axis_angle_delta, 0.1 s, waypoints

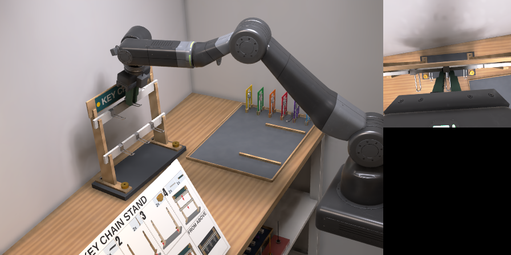R 807 99 272, 27 -2 -96, -8 -100 0, 13. Base. Camera -242 1352 1107, 47 -72 -51, -86 -51 -8

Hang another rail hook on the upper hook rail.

position: 0.0 0.0 -0.5; rotation: 0.34 0.88 -0.33 0.3; gripper: 0.0
base: 0.0 0.0 0.0
